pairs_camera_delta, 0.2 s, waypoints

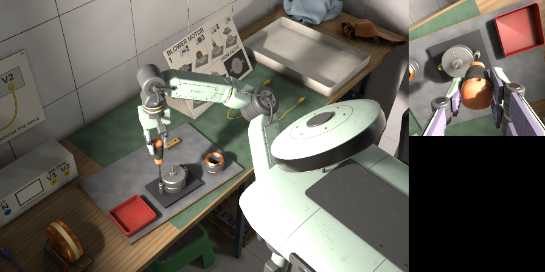R -145 25 1469, 0 72 70, -93 25 -26, 31. Base. Camera 2148, 0 -72 -70

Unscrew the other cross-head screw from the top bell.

position x=-1 y=+1 z=+1 rotation rx=+0.0 ry=-22.2 rz=-21.6 grip=-9 | base forward=+0 left=+0 turn_left=+0.0
